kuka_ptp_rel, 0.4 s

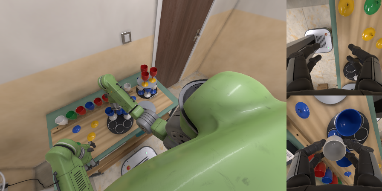R joints -15 -6 62 59 116 153 -20, 502 -86 982, 0 0 -100, -87 49 0, 41, tips 19 -28 146, 18 29 145, -18 29 146, -18 -29 146. L joints -4 -62 69 105 121 146 -62, 287 184 960, 0 0 -100, 99 -12 0, 73, tips 18 44 147, 18 -44 146, -18 -45 147, -18 44 146. Torso joints 786. Base. Camera 92 -41 1622, 47 -33 -82, -57 -82 0

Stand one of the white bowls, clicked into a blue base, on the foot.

R: PTP_REL {A1 -0.08, A2 0.19, A3 -0.91, A4 0.56, A5 0.39, A6 -0.70, A7 0.58}
R: GRIP(25.7)
L: PTP_REL {A1 0.04, A2 0.09, A3 0.08, A4 -0.18, A5 -0.03, A6 0.04, A7 -0.07}
L: GRIP(72.6)
